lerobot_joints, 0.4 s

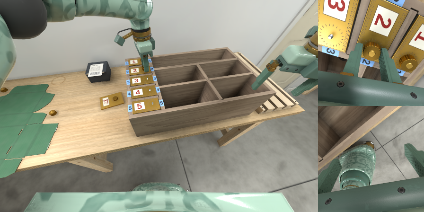R joints 99 74 -71 114 -132 135 3, 427 -373 237, 0 1 -100, -21 -98 -1, 110. L joints 124 0 -133 54 161 -87 173, 617 62 184, -1 -1 -100, 94 33 -1, 30. Torso joints 261. Base. Head 0 54. Camera 171 0 500, 58 0 -81, 0 -100 0
{"right_j1.pos": 99.5, "right_j2.pos": 74.0, "right_j3.pos": -70.7, "right_j4.pos": 114.1, "right_j5.pos": -132.3, "right_j6.pos": 134.7, "right_j7.pos": 3.3, "right_grip.pos": 100, "left_j1.pos": 123.5, "left_j2.pos": 0.2, "left_j3.pos": -133.1, "left_j4.pos": 54.4, "left_j5.pos": 161.4, "left_j6.pos": -87.3, "left_j7.pos": 172.5, "left_grip.pos": 27, "t1.pos": 261.5, "forward.pos": 0.0, "left.pos": 0.0, "turn_left.pos": 0.0, "pan.pos": 0.0, "tilt.pos": 54.5}

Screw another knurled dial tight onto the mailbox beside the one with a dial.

{"right_j1.pos": 99.5, "right_j2.pos": 74.0, "right_j3.pos": -70.7, "right_j4.pos": 114.1, "right_j5.pos": -132.3, "right_j6.pos": 134.8, "right_j7.pos": 3.3, "right_grip.pos": 100, "left_j1.pos": 123.4, "left_j2.pos": 0.3, "left_j3.pos": -133.0, "left_j4.pos": 54.1, "left_j5.pos": 161.3, "left_j6.pos": -87.6, "left_j7.pos": 172.1, "left_grip.pos": 20, "t1.pos": 261.5, "forward.pos": 0.1, "left.pos": 0.1, "turn_left.pos": 0.0, "pan.pos": 0.0, "tilt.pos": 54.5}
